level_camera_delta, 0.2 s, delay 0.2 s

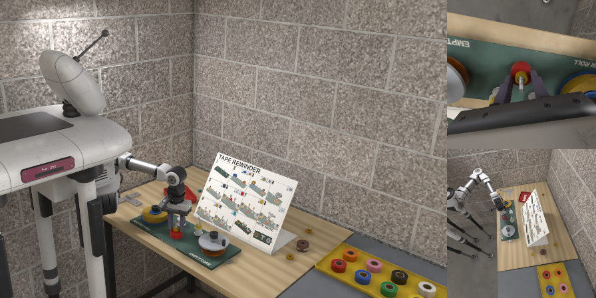R -155 938 1536, 0 100 1, -94 0 33, 37. Base. Camera 996, 1 36 93, 100 -3 0

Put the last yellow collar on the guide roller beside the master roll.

R500476500500500500509 B500500500
